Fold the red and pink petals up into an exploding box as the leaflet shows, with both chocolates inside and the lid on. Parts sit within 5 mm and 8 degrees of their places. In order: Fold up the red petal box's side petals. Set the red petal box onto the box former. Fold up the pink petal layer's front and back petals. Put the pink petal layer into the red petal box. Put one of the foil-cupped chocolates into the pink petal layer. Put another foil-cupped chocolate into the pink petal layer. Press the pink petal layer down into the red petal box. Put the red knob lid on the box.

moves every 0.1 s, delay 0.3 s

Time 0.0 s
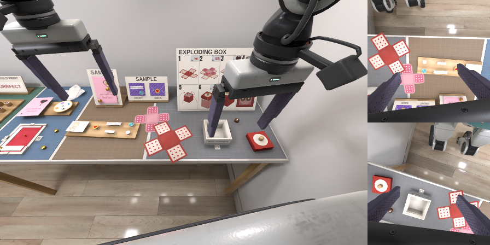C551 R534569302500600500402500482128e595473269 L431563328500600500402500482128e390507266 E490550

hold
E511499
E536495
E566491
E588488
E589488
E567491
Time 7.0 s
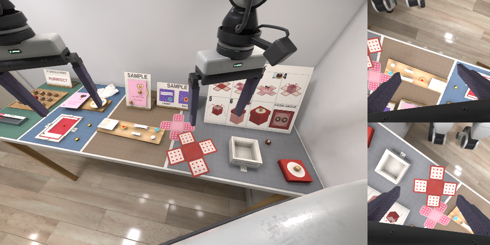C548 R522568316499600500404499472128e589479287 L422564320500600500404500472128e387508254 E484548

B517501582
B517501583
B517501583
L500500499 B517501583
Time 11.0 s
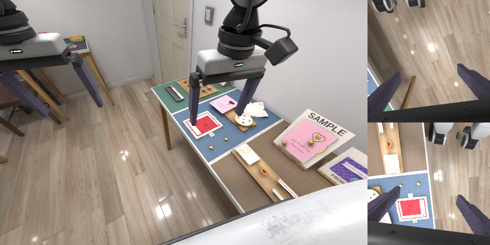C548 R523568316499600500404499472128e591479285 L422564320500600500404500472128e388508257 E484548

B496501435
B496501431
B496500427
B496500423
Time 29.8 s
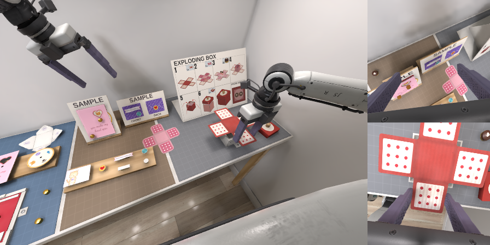C548 R562613331499600499593501538072e623541287 L419568365526593528596472505128e403513271 E484548

R500514500501500500500
R500508500
R500502500501500500512
hold
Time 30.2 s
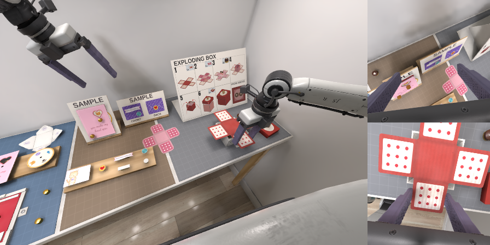C548 R562619331499600502592500538072e623542286 L419568365526593528596472505128e403513271 E484548

hold
hold
R500500500
hold
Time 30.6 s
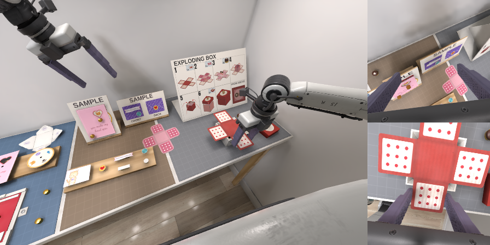C548 R562620331498600503592500538084e624542286 L419568365526593528596472505128e403513271 E484548

hold
R498487500500500500495
R493475501
R475476504e488495518
R456484507499499500500
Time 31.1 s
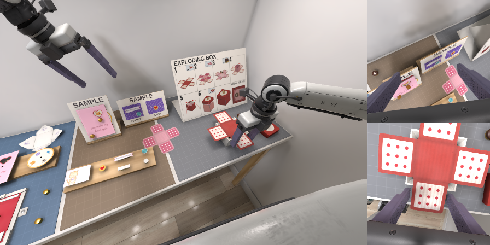C548 R562618331499600503592500538084e624542286 L419568365526593528596472505128e403513271 E484548

R445492509499498500495
R441497510
R441499509500498500500
R441499509500498500500
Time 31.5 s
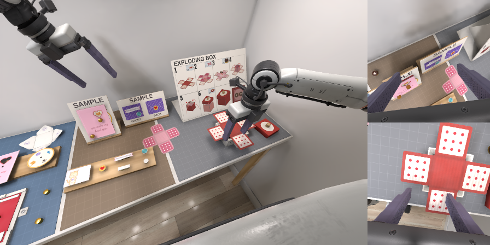C548 R545610333498600502592501540074e613542298 L419568365526593528596472505128e403513271 E484548

R442499509499498499500
R441499509499497500500e444499525
R441499509500497500500
R441499509501497500500
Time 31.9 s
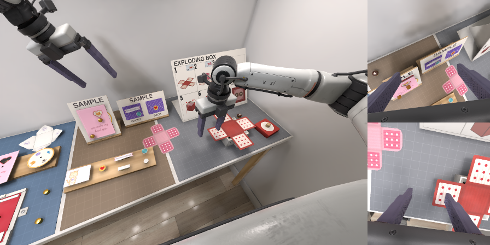C548 R516610338500600500590500543074e591545313 L419568365526593528596472505128e403513271 E484548

R442499509500498500500
R443500509500498500500
R446503509
R453506508501499501500
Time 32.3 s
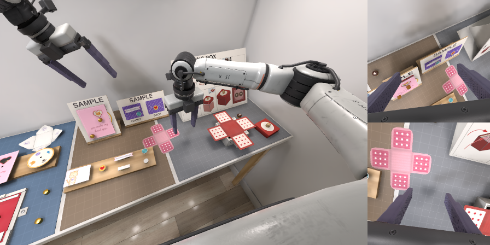C548 R491609341501600499589500546074e565544320 L419568365526593528596472505128e403513271 E484548

R468510506
R482513504
R492509502
R498503501
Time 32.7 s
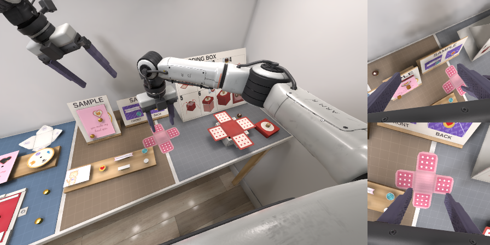C548 R473613344501600499588499547074e544544318 L419568365526593528596472505128e403513271 E484548

hold
hold
R500511501
R500523501
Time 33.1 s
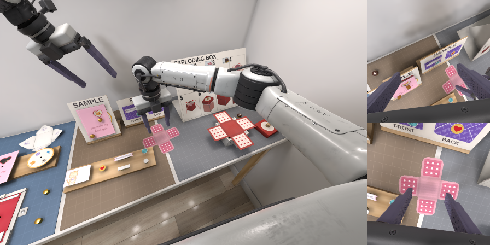C548 R472614344500600500588500547074e542545318 L419568365526593528596472505128e403513271 E484548

R500531500
R500532500
R500526501
R500519500
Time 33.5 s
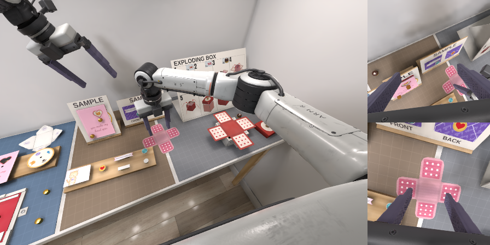C548 R472622344500600500588500547074e542549317 L419568365526593528596472505128e403513271 E484548

R500510500
R500503500
R500503500500499500500
hold
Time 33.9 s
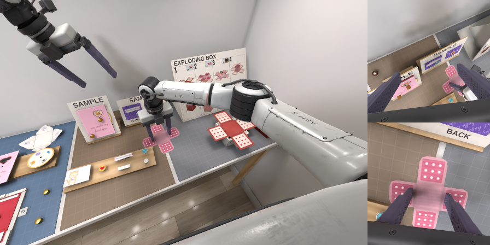C548 R472630345500600500588500547073e541553316 L419568365526593528596472505128e403513271 E484548

hold
R511503504500502500500
R523503507500505500500
R532504507500506500500
R533504501500506500500
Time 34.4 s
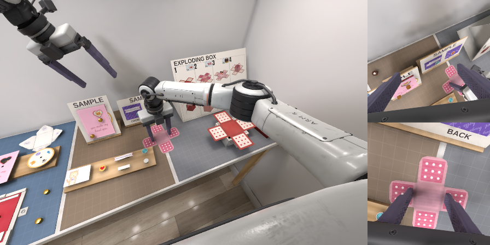C548 R472630345500600500588500547073e542553316 L419568365526593528596472505128e403514271 E484548

R529504490500506500500
R524504479499505500500
R519504471499503500500
R516504469499502500500
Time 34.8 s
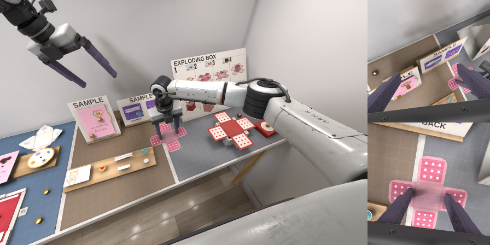C548 R484630346499600501592500540073e556553318 L419568365526593528596472505128e403514271 E484548

R514504468
R514504468
R514504467498501499500
R514504467
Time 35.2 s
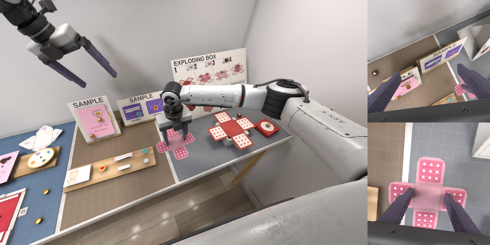C548 R492630334499600502593500536074e566554318 L419568365526593528596472505128e403514271 E484548

R514504467
R514504467
R514504467
R514504469
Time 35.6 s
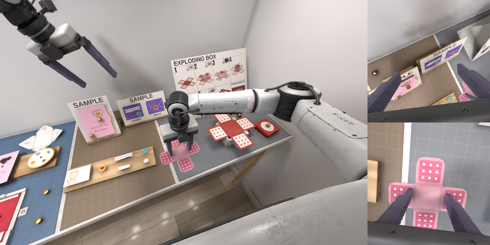C548 R498630320500600501594500535074e573555317 L419568365526593528596472505128e403514271 E484548

R512504472
R510504477
R506504486
hold
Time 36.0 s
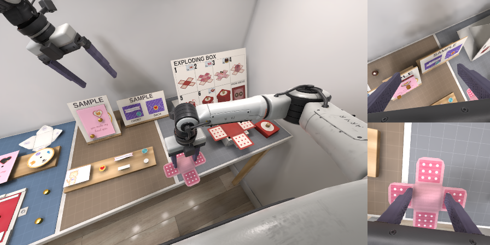C548 R502630309500600501594500535074e577556315 L419568365526593528596472505128e403514271 E484548

R503504497499500500500
hold
hold
R503498495
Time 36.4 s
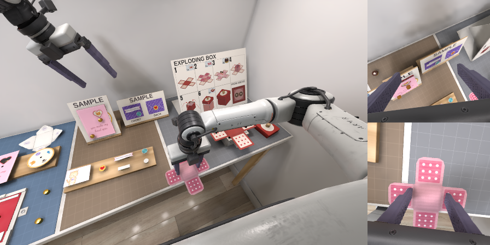C548 R504630305499600501594500535074e579557315 L419568365526593528596472505128e403514271 E484548

R504493491
R507492483500498500500
R510496474500496500500e505498499
R511500470500496500500e505500499
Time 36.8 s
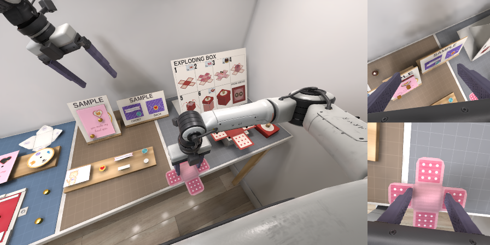C548 R505629303500600500594500535074e579556315 L419568365526593528596472505128e403513271 E484548

R510502473500497500500
R507506483
R504510493
R501508498
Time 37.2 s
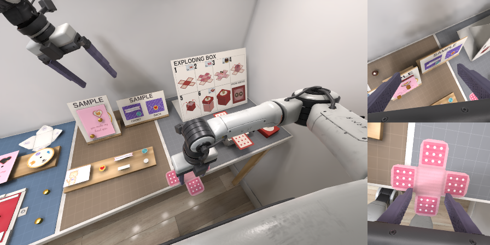C548 R509628293499600501592500540074e581557314 L419567365526593528596472505128e403513271 E484548

hold
hold
R500500500500499500496
hold
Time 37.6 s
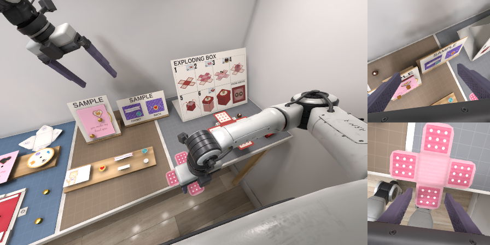C548 R510631289500600500592500540074e581559313 L419567365526593528596472505128e403513271 E484548

hold
R500500500500500500496
hold
R500500500500500500496
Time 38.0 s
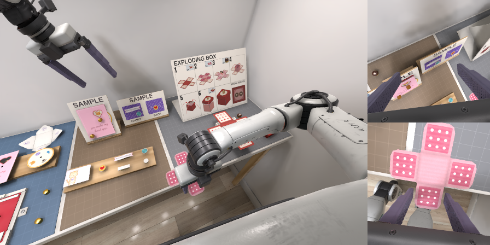C548 R510631289500600500591500541070e581558314 L419567365526593528596472505128e403513271 E484548

hold
R500500500500500500496
hold
R500500500500500500496
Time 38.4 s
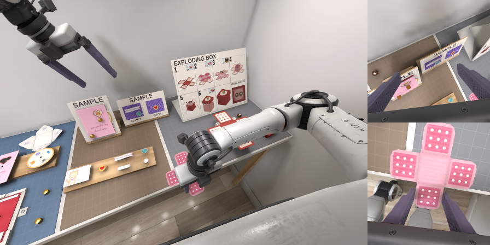C548 R510631289500600500591500541062e581558314 L419567365526593528596472505128e403513271 E484548

hold
R500500500500500500496
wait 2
R500487500
R500472501
R505459505
R512453510
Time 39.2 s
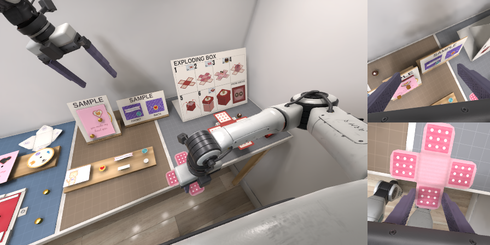C548 R510629289499600500591500541059e581557314 L419567365526593528596472505128e403513271 E484548

R524460521499501500500
R535473530
R542488536500501499500
R545498538
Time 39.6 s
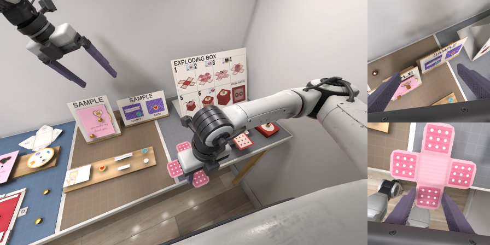C548 R516611294499600500591501541059e589547314 L419567365526593528596472505128e403513271 E484548

R545502539e543491470
R545503539500501500500e537489470
R545503539e530494472
R544502539e523497476
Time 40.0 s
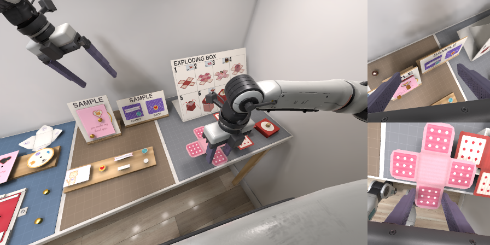C548 R534608311499600500592501540059e609543302 L419568365526593528596472505128e403513271 E484548

R541502536e516496482
R535502531
R525504521
R515505513
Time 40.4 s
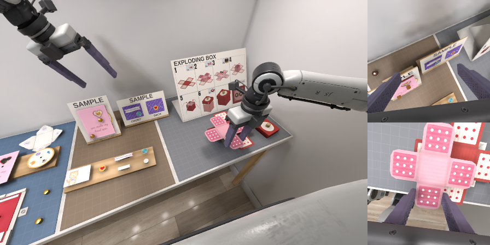C548 R553609327499600499592501539059e620540291 L419568365526593528596472505128e403514271 E484548

R507504506
hold
R500500500501501500500
hold
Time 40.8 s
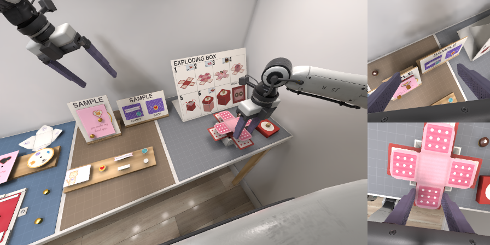C548 R561611334499600500592501539059e622540289 L419567365526593528596472505128e403513271 E484548

R500500500500500500500
R499501500
R498507501
R498514502
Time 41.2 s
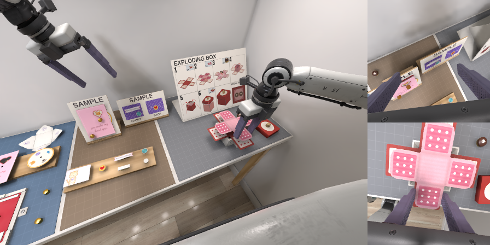C548 R561611334499600501592500538059e622540289 L419567365526593528596472505128e403513271 E484548

R499515502
R500512500
R500507500
R500502500500500500510
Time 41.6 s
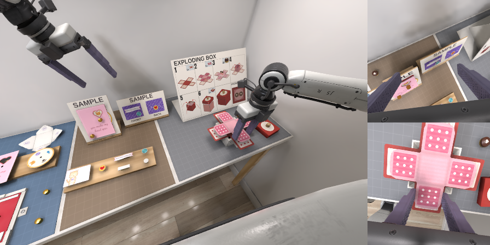C548 R560616334499600500592501539059e621541290 L419567365526593528596472505128e403513271 E484548

R500500500500500500509
hold
hold
hold
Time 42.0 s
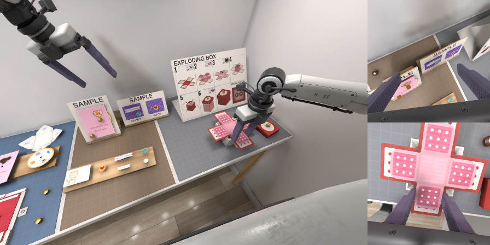C548 R560617334499600500592500539059e621542290 L419567365526593528596472505128e403513271 E484548

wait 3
R500491501 L496501486500502500460
R501484505500500500496 L493503472499506501460
R505485517500502499500 L490503464497518502460
R510492531500506499500 L492504463494531503500
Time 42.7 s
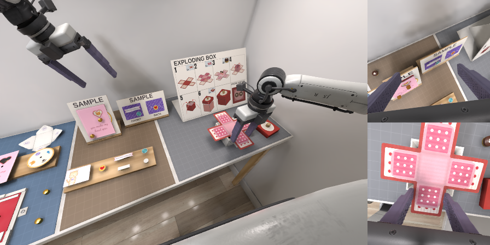C548 R560617334499600500592501539068e621542290 L419568364526593528596472505128e400513269 E484548

R515495545500513500500 L493505465493537504460
R518494553500521500496 L493505467494538505460
R520493556500526500500 L491503470495538506460
R519496556501526499496e474498525 L490503472496538507476
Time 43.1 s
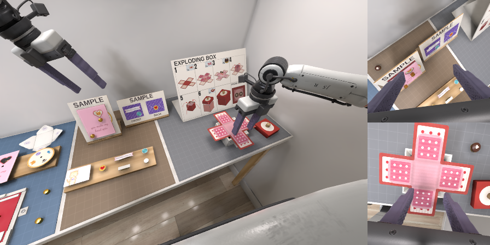C548 R563612344500600500595500532064e618541294 L415569349529595514594475475088e395513265 E484548

R517506550501523499500e473501523 L489504475497538508500
R514516541501518499496e474505519 L486504478498538508500
R509522525501510499500e482506512 L482503482500539508500
R504521511502504499496e493508504 L479504488501539508500
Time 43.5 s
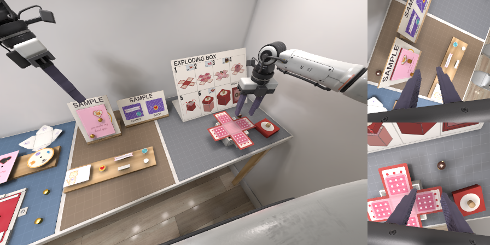C548 R572611370499600499600500493056e607542304 L411571335519598491562481424036e396513266 E484548

R502513503e499505501 L477504495502538508500
R501505501501500500496 L477504503503538507500
L477504511504539506500
R500500500500500500496 L478503516505539506500
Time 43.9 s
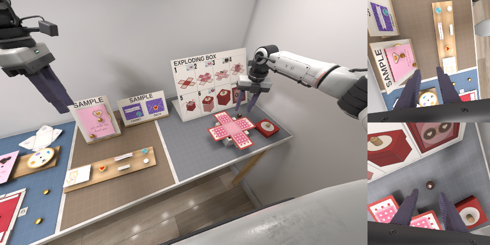C548 R575618377500600499599500483048e601544307 L403573329502599487519486403036e394512264 E484548

L481502518506539505500e495497494
R500500500500500500496 L481502520507539504500
L480502523507539503500
L480504525507539503500
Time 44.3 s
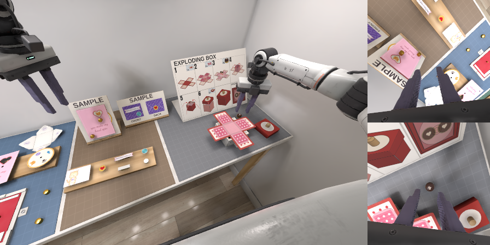C548 R575619377500600500599500483040e601544307 L394574334488599497463492408036e392512262 E484548

L479503526508536501500
L479503526507531500500
L479503523504518500500
L484503518
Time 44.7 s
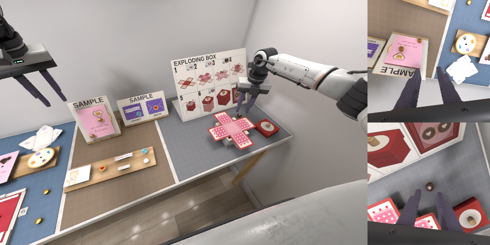C548 R575619377500600500599500483036e601544307 L384575346488598517415499448036e388515259 E484548

L492501510
L497500503
hold
hold
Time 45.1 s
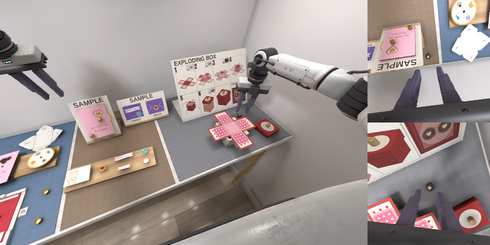C548 R575619377500600500599500483036e601544307 L377576353492597522407500462036e392518264 E484548

R501503503500491500500
R501506505500482500500
R501509505500473500500
R501509503500467500500
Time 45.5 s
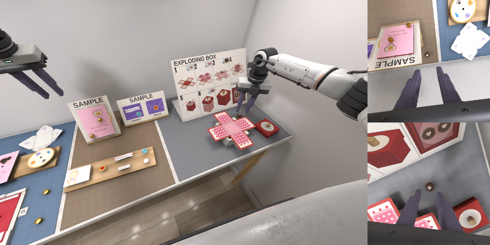C548 R575619377500600500599500485036e601545308 L377576354491597522407500462036e392518264 E484548

R501510502501467500500
R501513501501471500500
R501517500500482500500
R500519500500494500497
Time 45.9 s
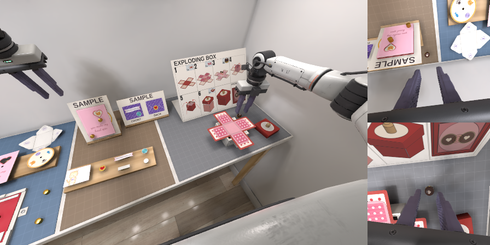C548 R575623379500600500595500532036e599546308 L377576354491597522407500462036e392518264 E484548

R499513501500499500496
hold
hold
R500499500501500500497
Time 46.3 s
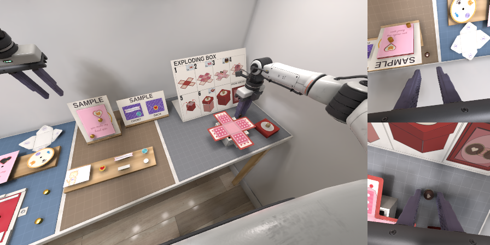C548 R575630379500600500588500547036e598549309 L377576353491597522407500462036e392518264 E484548

hold
R500500500500501500497
hold
R500500500500500500497
